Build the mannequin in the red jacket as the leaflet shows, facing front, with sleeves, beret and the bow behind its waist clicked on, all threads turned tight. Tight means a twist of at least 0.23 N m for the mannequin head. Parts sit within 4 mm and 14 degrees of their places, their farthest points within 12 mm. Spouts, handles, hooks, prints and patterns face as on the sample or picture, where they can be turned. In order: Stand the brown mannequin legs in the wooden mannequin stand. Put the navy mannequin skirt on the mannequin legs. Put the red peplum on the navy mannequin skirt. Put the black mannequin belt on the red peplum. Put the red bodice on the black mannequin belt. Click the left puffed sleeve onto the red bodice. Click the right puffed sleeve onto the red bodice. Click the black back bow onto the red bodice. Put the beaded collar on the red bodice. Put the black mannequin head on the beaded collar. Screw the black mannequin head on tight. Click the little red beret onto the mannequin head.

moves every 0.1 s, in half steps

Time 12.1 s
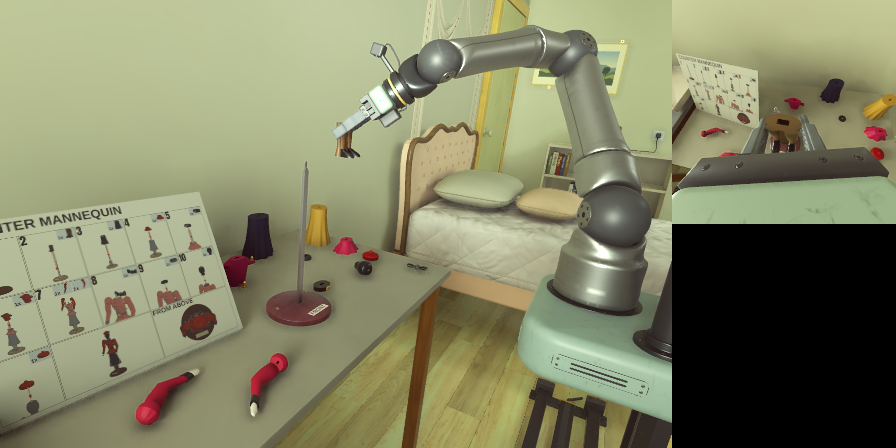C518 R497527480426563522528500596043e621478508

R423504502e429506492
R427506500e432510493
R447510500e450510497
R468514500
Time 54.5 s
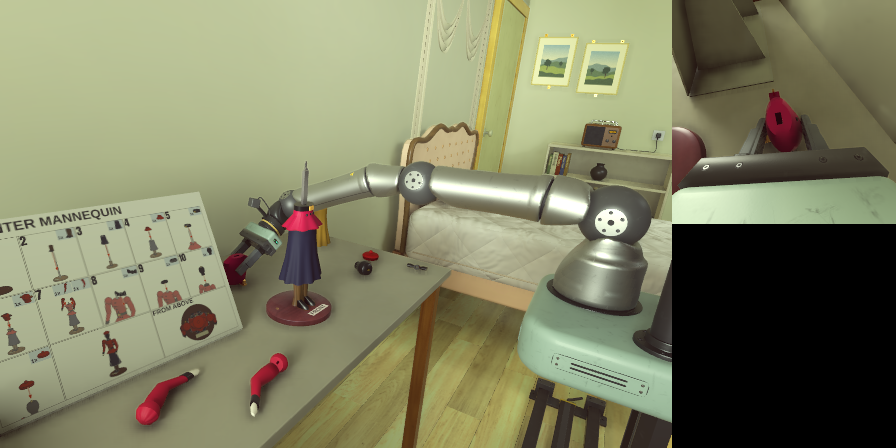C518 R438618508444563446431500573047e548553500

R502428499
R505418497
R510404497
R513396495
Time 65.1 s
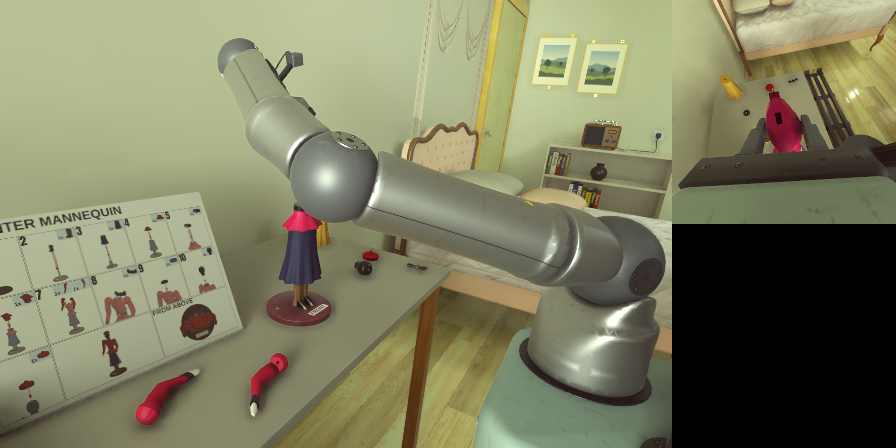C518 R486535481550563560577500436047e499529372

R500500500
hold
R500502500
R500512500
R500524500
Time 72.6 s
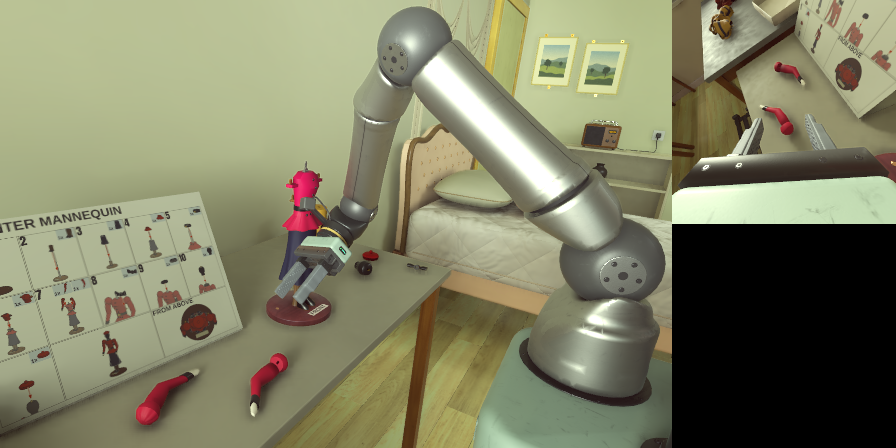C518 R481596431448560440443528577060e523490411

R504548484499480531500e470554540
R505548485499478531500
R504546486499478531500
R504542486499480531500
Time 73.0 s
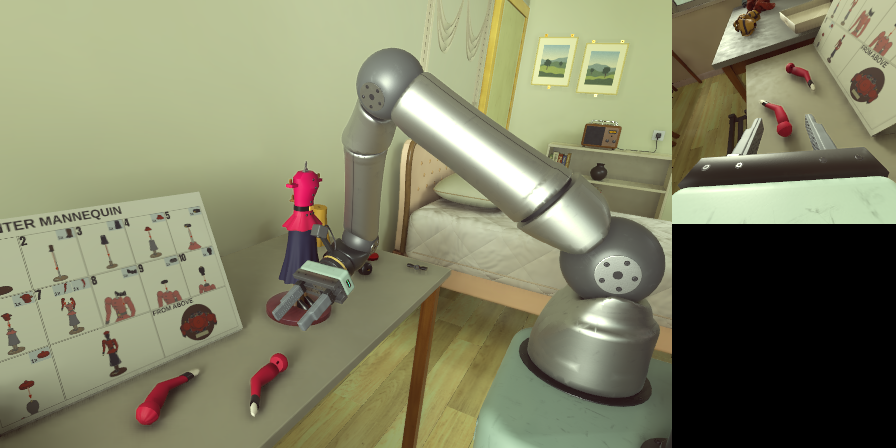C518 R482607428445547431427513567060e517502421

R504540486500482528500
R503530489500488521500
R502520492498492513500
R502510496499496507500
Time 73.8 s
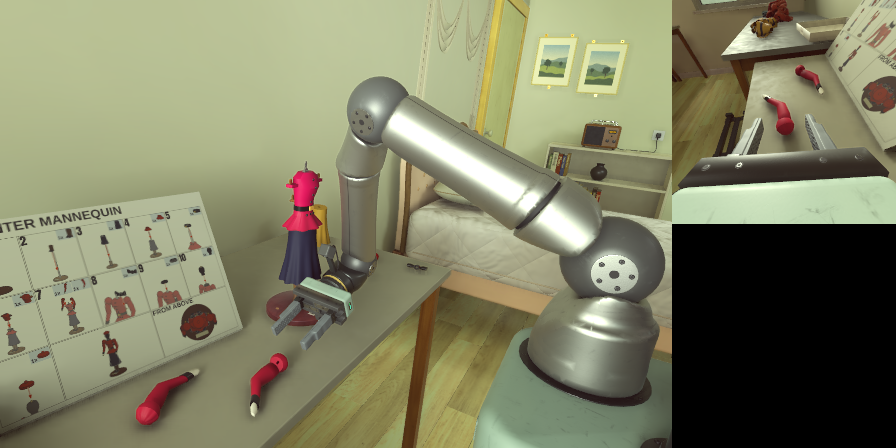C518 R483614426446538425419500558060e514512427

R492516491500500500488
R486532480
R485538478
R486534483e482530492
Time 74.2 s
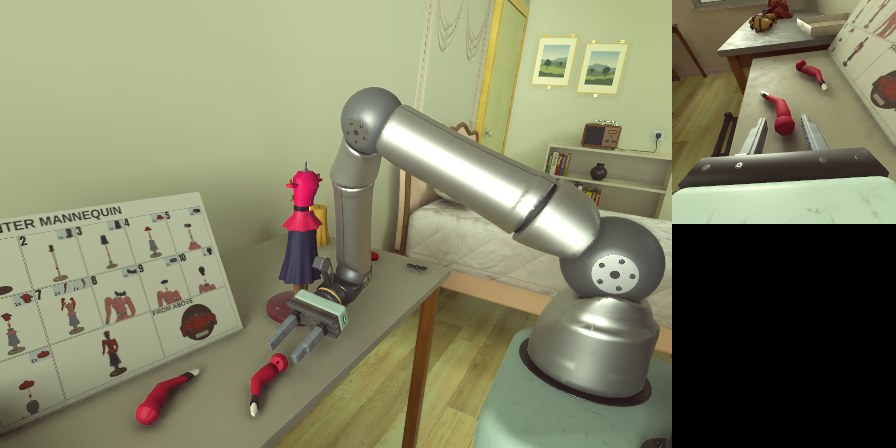C518 R480620422446537425419500558048e512516427

R488528484500498500500
R490522487
R497512495
hold
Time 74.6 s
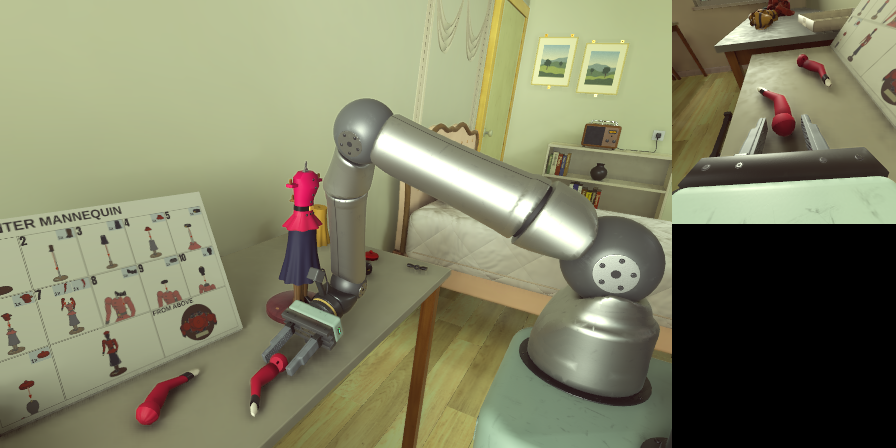C518 R479624420447537424418500557048e510520426

R500500500
hold
R500500500500500500483
hold
hold
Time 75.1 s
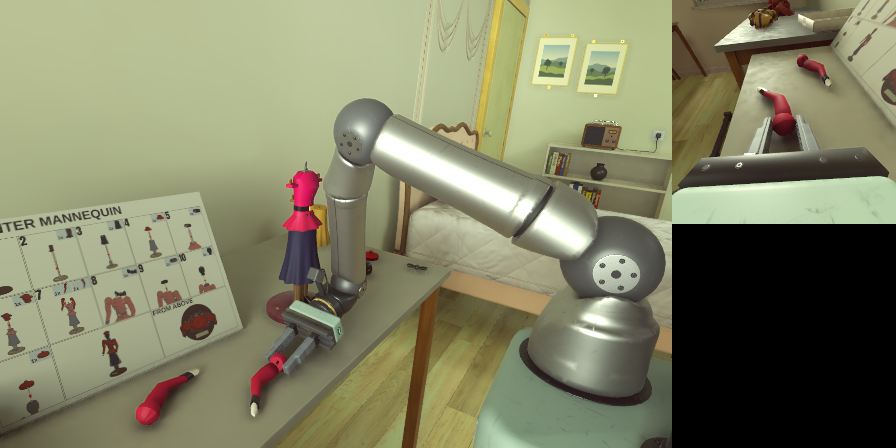C518 R479624420447537424418500557033e510520426

hold
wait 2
R500478500500500500496
R501454502502502499500
R507438512506502494500
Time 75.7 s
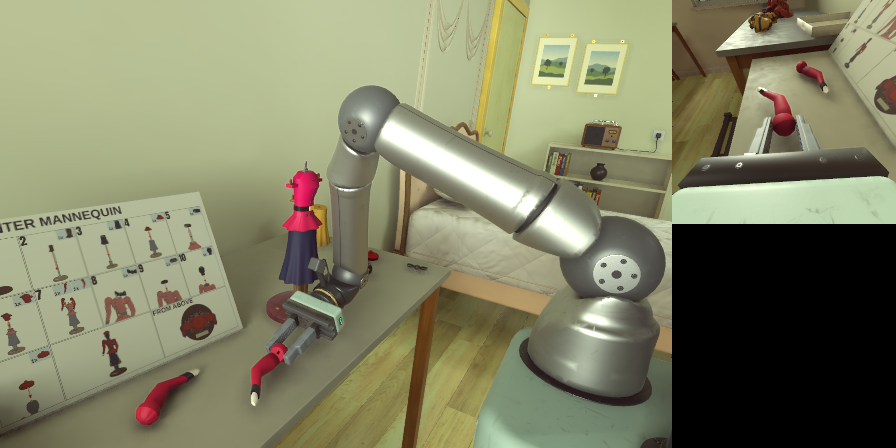C518 R479619420446538425419500558033e511515425

R511430524512504489500
R518430536520506482500
R523434544525508479500e537416447
R526438550527510478500
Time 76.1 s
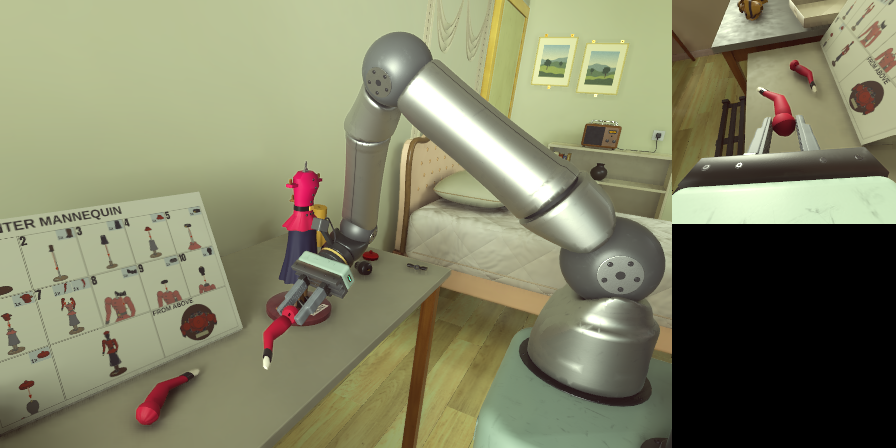C518 R483603429449557436422501563033e519497416

R525438548528510477500
R526436550528510477500
R526436550528508477500
R529436550526508476500
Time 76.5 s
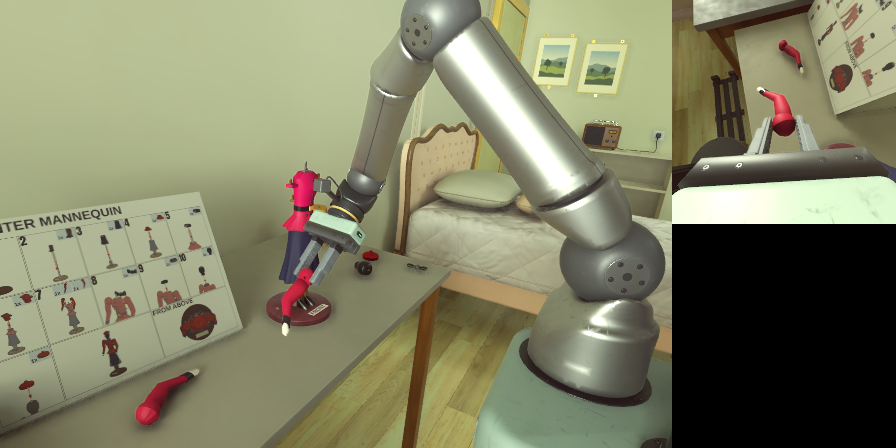C518 R489590438456575451426501568033e529482405

R529434550526510476500e540456449
R527434551528510477500
R526436550528508477500
R529436550528510477500
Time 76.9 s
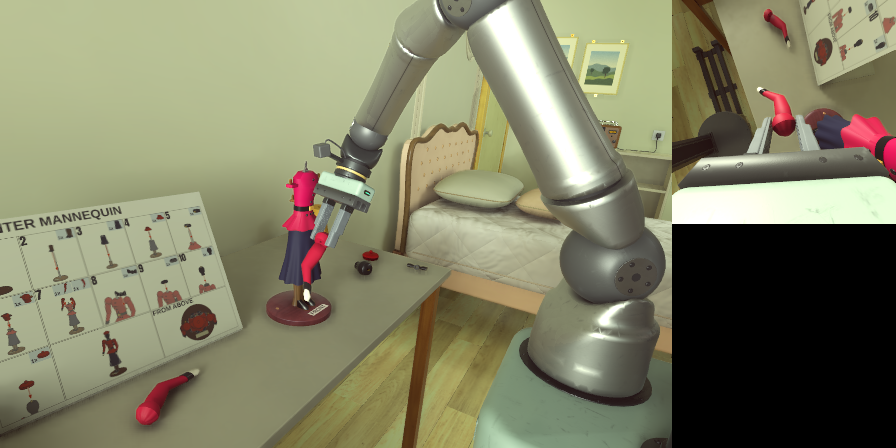C518 R496574451469591474432498573033e538473395

R529434550528510477500
R529432550527510475500e512490461
R527432551526508476500e502498462
R526434550527508478500
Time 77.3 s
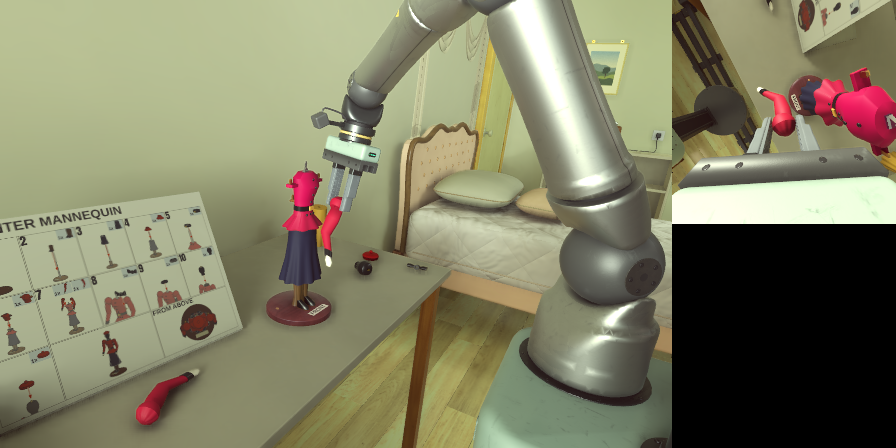C518 R502559462485599495437494577033e542470387

R524436551528510477500
R520440551527510475500e468522468
R514444549527510475500e441542465
R508450551527508475500e423560466
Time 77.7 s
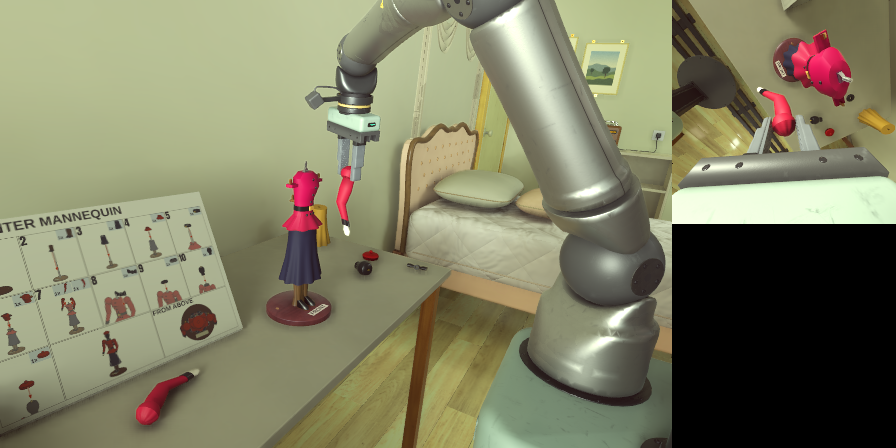C518 R506547472501599514441489580033e536475380

R500456548528508477500e424564476
R487466549528510477500e421574487
R477476548528510477500e424580500
R459492549528510477500e425586510
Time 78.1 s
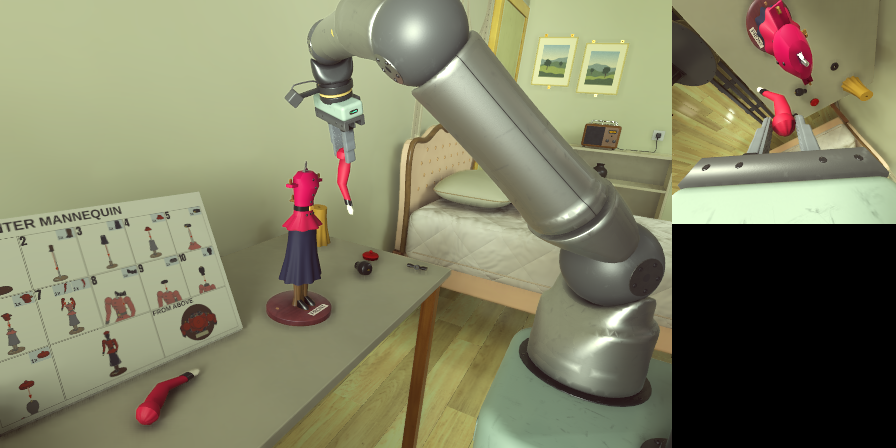C518 R503539484522591536445481581033e519491377

R446504547527508478500e424600520
R447518540521508481500e438592521
R457528529517506486500
R478528517511502491500
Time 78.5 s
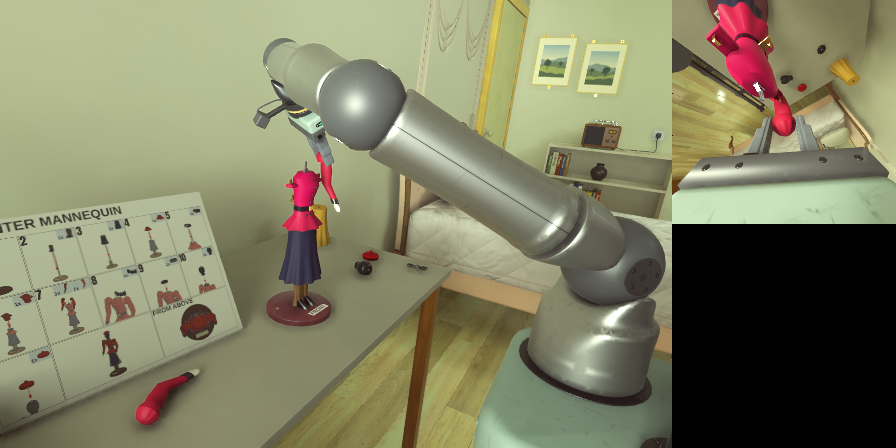C518 R492543492536581547446476581033e506509381

R491528505
R500516500
R500506500
hold
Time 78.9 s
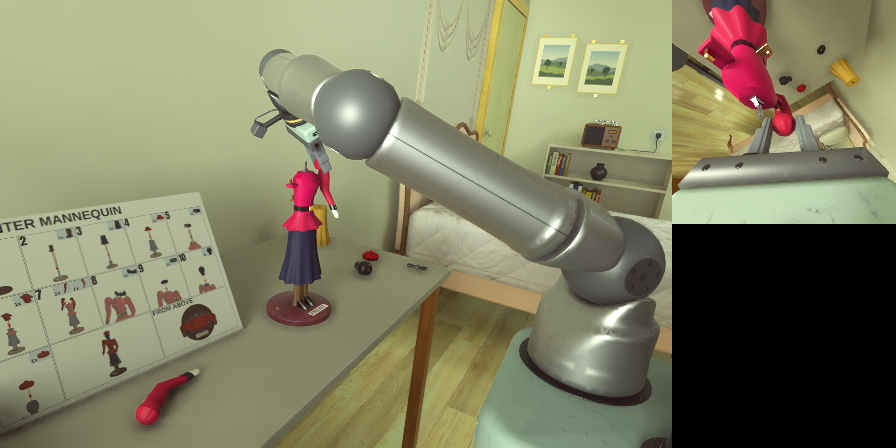C518 R492546492536580548446476581033e504512381

hold
hold
R498502501500498500504
R496506500500496500500
R497512499
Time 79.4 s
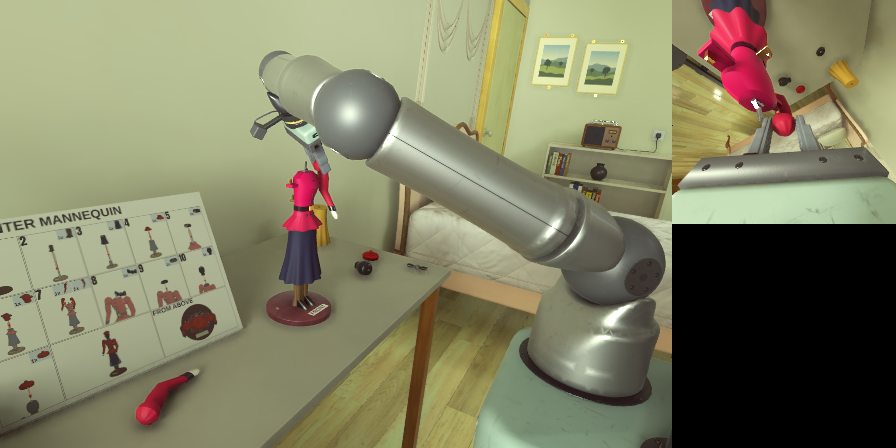C518 R491547492535580548445476580033e504512381

R500514500
R500512500
R500512500
hold
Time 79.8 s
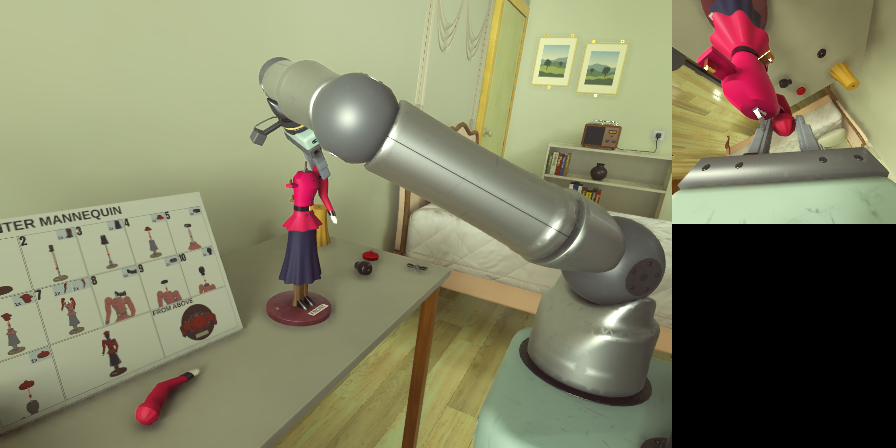C518 R491550492535580549444476580033e504513380

hold
hold
R500510500
R500522500
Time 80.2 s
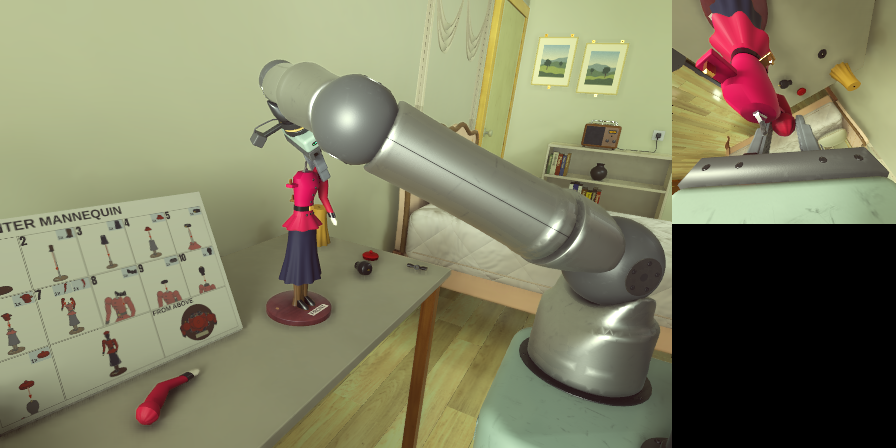C518 R491551492535580549444476580033e504514380

R500524500
R499524498
R499524498
hold
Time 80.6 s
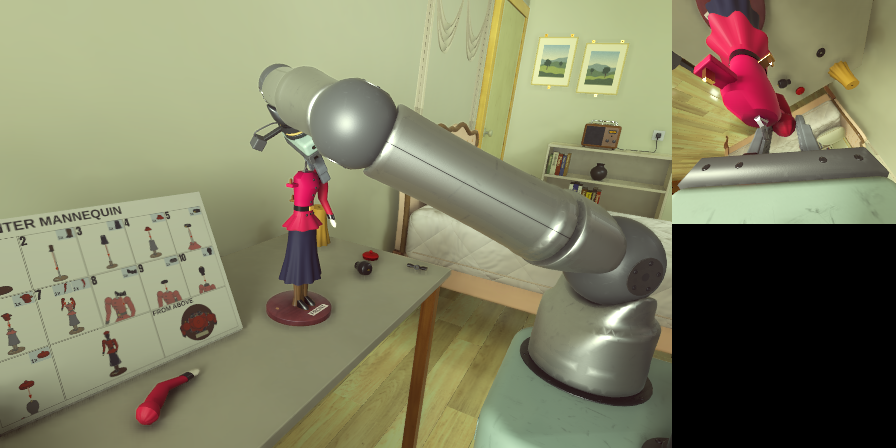C518 R492552492535579551444474579033e503515379

hold
hold
R499508498
R499494498
R499490498
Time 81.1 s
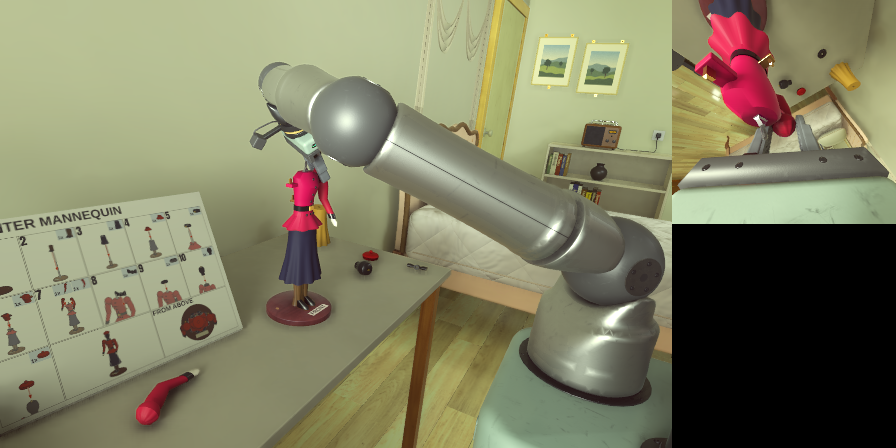C518 R491551492535580549444476579033e504514380

R500488500
hold
hold
R502498499500500500500
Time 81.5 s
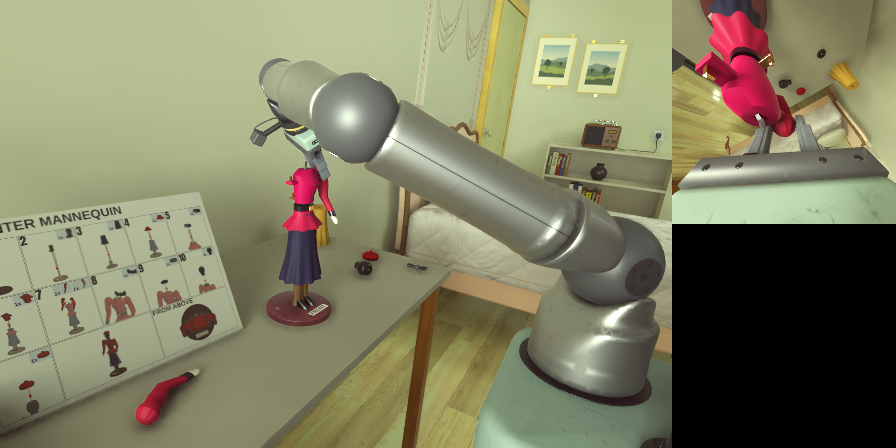C518 R491550492535580549444476579033e504513380

hold
hold
R500500500
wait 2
R500508500
R500514500
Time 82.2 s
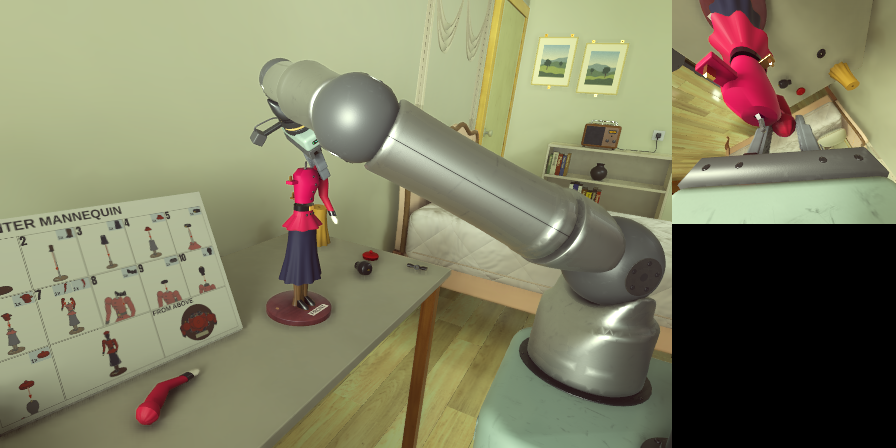C518 R491550492535580549445475579033e504513380

hold
hold
R500502500
hold
R500502500500500500513
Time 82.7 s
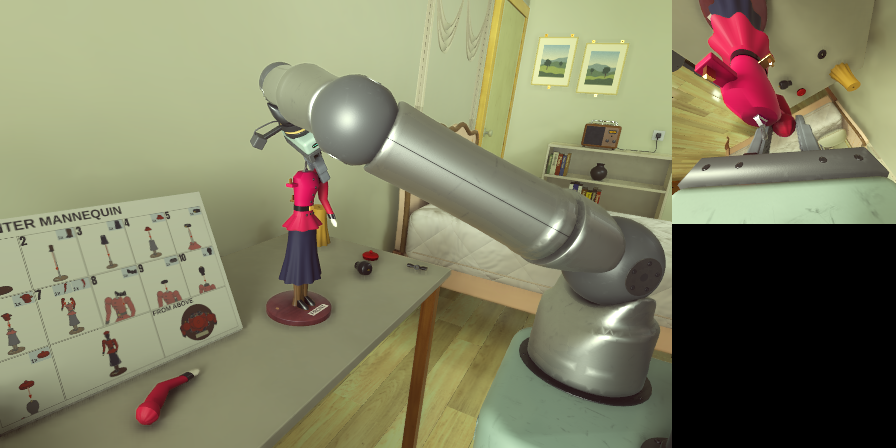C518 R491552492535580549445475579033e504514380

hold
hold
hold
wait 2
R496478493
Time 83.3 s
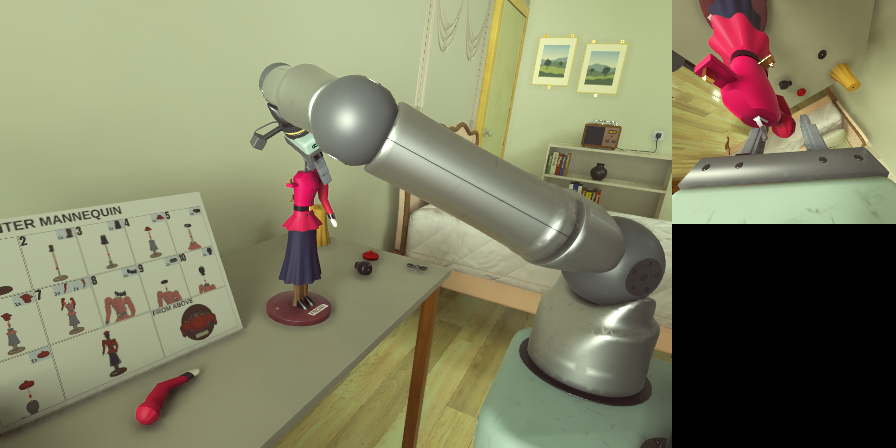C518 R491552492535580549444476580046e504514380

R492454486
R486438476506498506500
R483434470513498511500e513484458
R483450466523498517500
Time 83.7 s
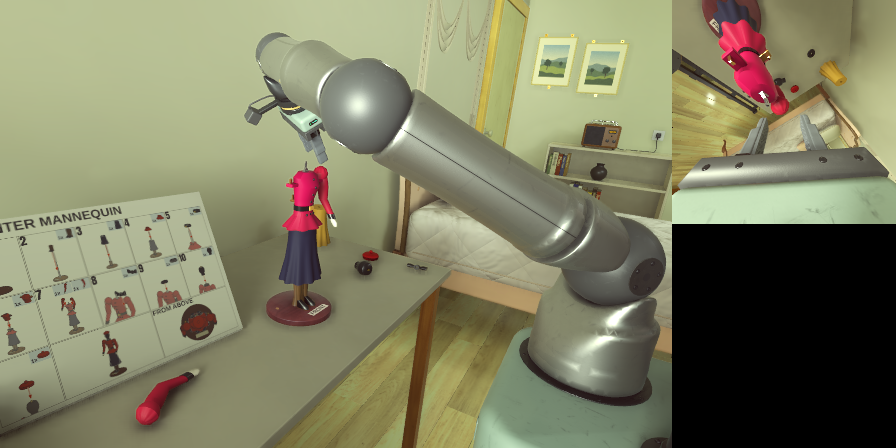C518 R488538487529578555445467577046e506510375

R485474469528498521500
R489484469529496523500
R490488471529496523500
R490490471532498523500
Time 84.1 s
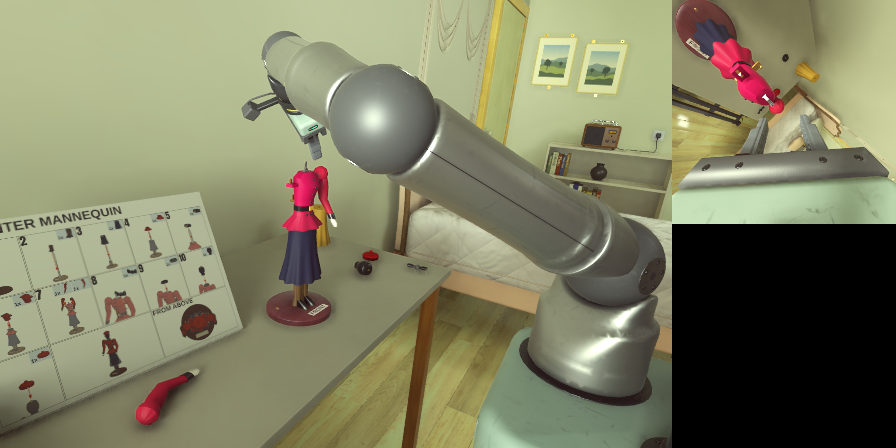C518 R486535480515568572452442565046e510512358

R489490472532496523500
R489492472529494523500
R490494474527492524500
R490494474529492523500
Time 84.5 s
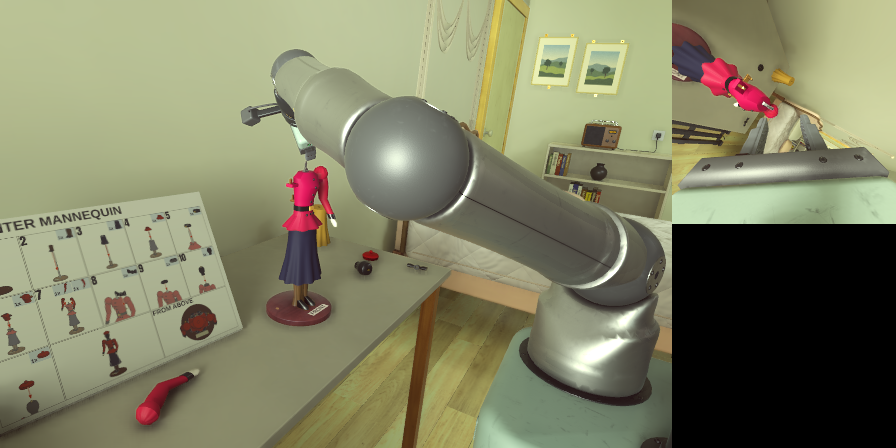C518 R483533474500551586461421548046e514518342

R490492474529492523500
R489494472527492524500
R488496470526492525500
R484502468526490525500
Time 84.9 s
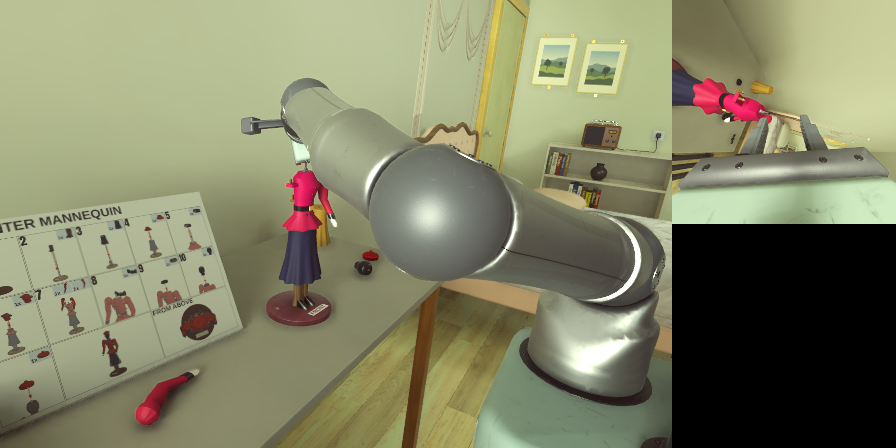C518 R481532469489534593473409530046e519526330

R483506466525488527500
R484508463523488528500
R483512459520488528500
R480518454515488531500
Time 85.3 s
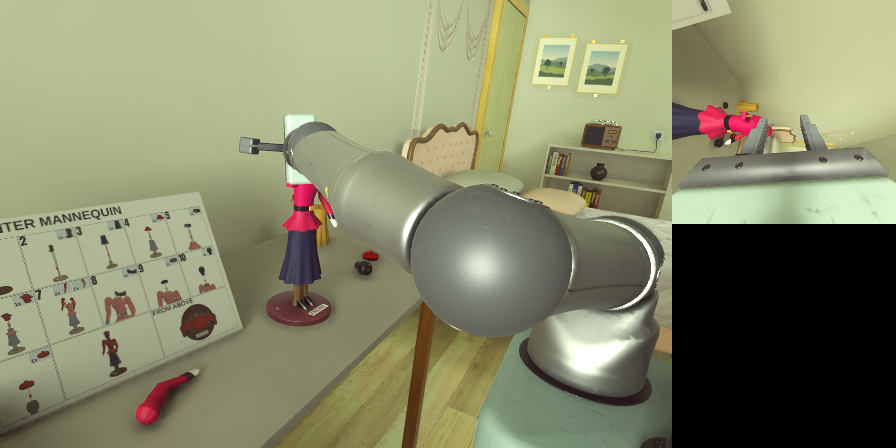C518 R477534461475513596491401512046e526531320

R478524448510488534500
R471538441504490535500
R468548435496490534500
R466556436492490534500
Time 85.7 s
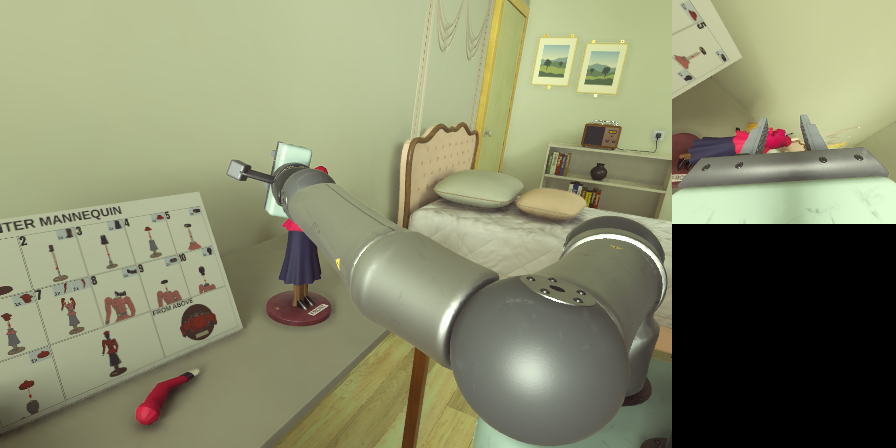C518 R470543446464502593520403510046e532543312

R467560438488490535500
R463564436487490533500
R466564436485494534500e538632502
R465564439482496533500e539598501
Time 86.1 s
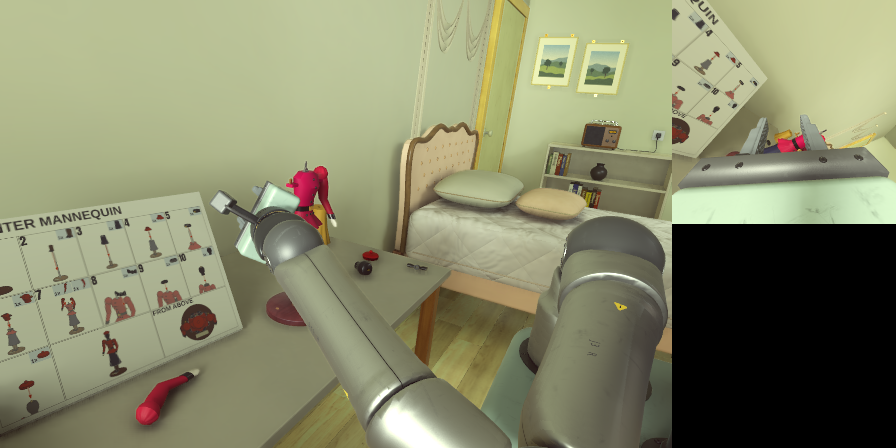C518 R463557432458501591543412521046e540575309

R465564439479496532500e537566500
R468564440479498532500e535544496
R468564440478502531500e530534497
R469562442477504532500e522526499
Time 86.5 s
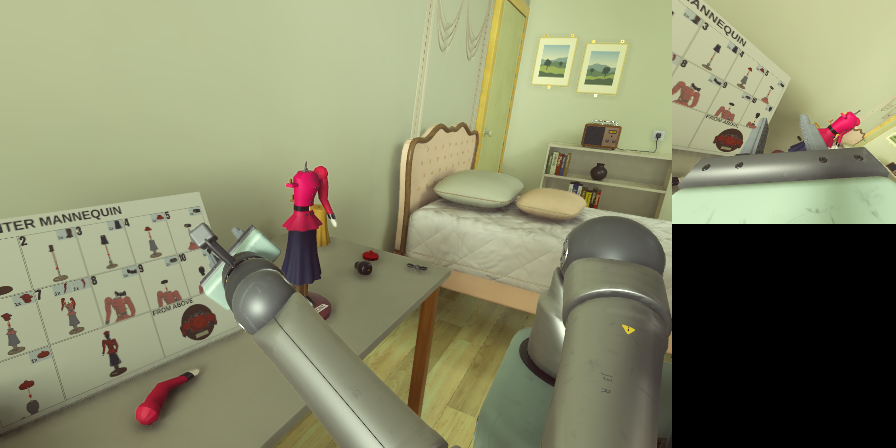C518 R456571419458505590562429534046e548587309

R470562443476504530500e518510495
R470562443475506528500e512500493
R473560444475508528500e506492494
R474560446475510528500e500488496
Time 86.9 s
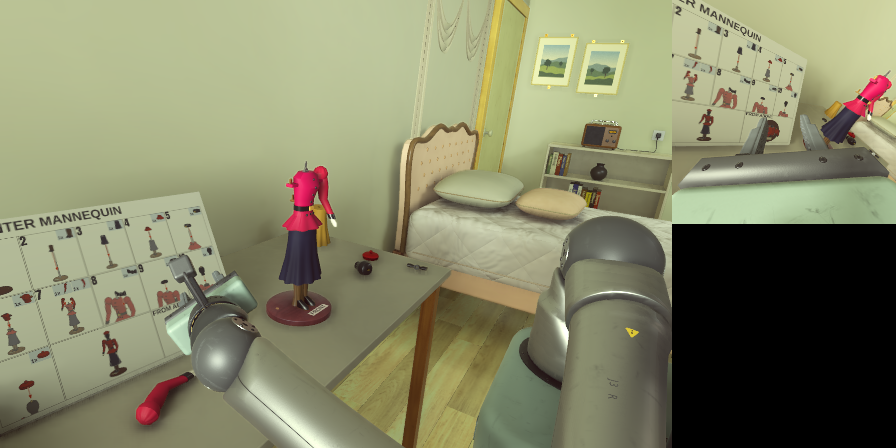C518 R450584407460513591577452541046e551589308

R473560444475512528500e494488497
R472560447475514526500e487488501
R473558449474516524500e483486503
R476556449474518524500e480494509
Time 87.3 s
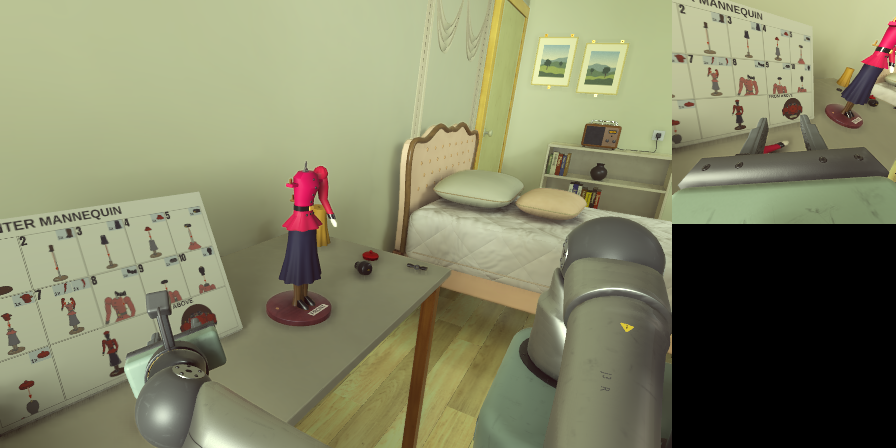C518 R444597395467523592589475538046e548586308

R476558449476518523500e476500514
R477556451475520521500
R479554452473522518500
R483546459475520512500
